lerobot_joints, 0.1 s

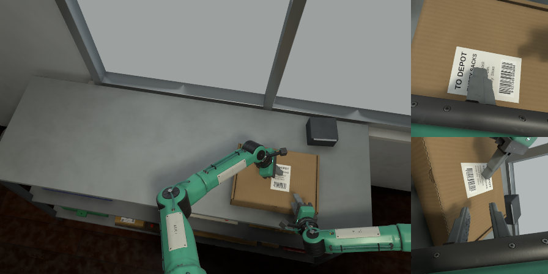R joints 65 31 -114 117 -9 -75 22, 525 -55 153, 81 20 -55, 56 0 83, 30. L joints 55 21 -75 67 92 -54 -60, 655 1 97, 0 -62 -79, -100 1 -1, 0. Torso joints 859. Base. Camera 87 224 1457, 45 7 -89, 15 -99 0
{"right_j1.pos": 64.6, "right_j2.pos": 30.9, "right_j3.pos": -114.1, "right_j4.pos": 117.2, "right_j5.pos": -8.5, "right_j6.pos": -74.7, "right_j7.pos": 21.9, "right_grip.pos": 28, "left_j1.pos": 54.7, "left_j2.pos": 20.5, "left_j3.pos": -75.2, "left_j4.pos": 66.7, "left_j5.pos": 91.7, "left_j6.pos": -54.1, "left_j7.pos": -59.5, "left_grip.pos": 0, "t1.pos": 859.5, "forward.pos": 0.0, "left.pos": 0.0, "turn_left.pos": 0.0}

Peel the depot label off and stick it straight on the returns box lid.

{"right_j1.pos": 65.4, "right_j2.pos": 34.8, "right_j3.pos": -114.4, "right_j4.pos": 122.9, "right_j5.pos": -9.2, "right_j6.pos": -76.6, "right_j7.pos": 21.0, "right_grip.pos": 31, "left_j1.pos": 54.7, "left_j2.pos": 20.5, "left_j3.pos": -75.1, "left_j4.pos": 66.6, "left_j5.pos": 91.8, "left_j6.pos": -54.1, "left_j7.pos": -59.6, "left_grip.pos": 0, "t1.pos": 859.4, "forward.pos": 0.0, "left.pos": -0.1, "turn_left.pos": 0.0}
